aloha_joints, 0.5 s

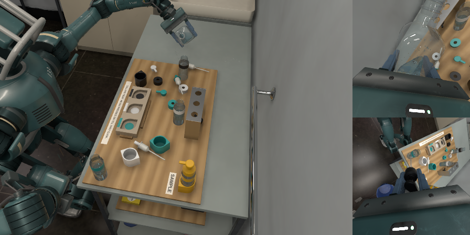R joints 128 70 -96 82 -38 115 -135, 370 -351 324, -15 59 -79, 23 80 56, 29. L joints 115 72 -93 87 -81 64 -57, 570 411 273, 69 -23 -68, -71 -37 -60, 61. Torso joints 261. Base. Camera 684 -614 1004, -9 63 -78, 98 18 3
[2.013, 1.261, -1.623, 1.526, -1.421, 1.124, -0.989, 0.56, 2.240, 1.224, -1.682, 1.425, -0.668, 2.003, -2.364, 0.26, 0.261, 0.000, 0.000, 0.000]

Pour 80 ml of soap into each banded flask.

[2.014, 1.261, -1.623, 1.527, -1.422, 1.126, -0.988, 0.47, 2.240, 1.224, -1.682, 1.425, -0.669, 2.004, -2.364, 0.00, 0.261, 0.000, 0.076, 0.002]
